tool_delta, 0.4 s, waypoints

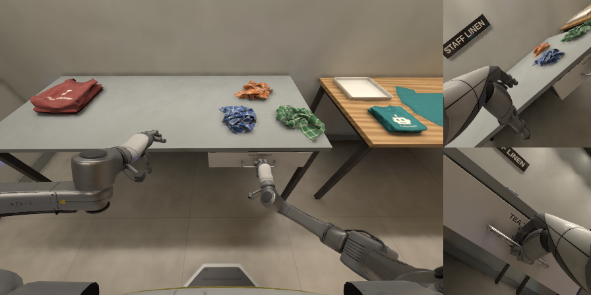R 198 761 523, 0 71 71, -1 -71 71, 0, tips 18 45 132, 27 57 134, 7 58 133, -12 62 130. L -236 469 376, 7 94 33, -19 34 -92, 104, tips 9 10 133, 25 -110 136, 7 -113 135, -12 -113 131. Base. Head 0 49. Camera 1446, 0 75 66, 100 0 0

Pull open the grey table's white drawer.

R501496489499500500501t501533482i494485493m499493496r500495498 L500501500500500500500t500500500i500497499m500499500r500500500 B500500500 E500500
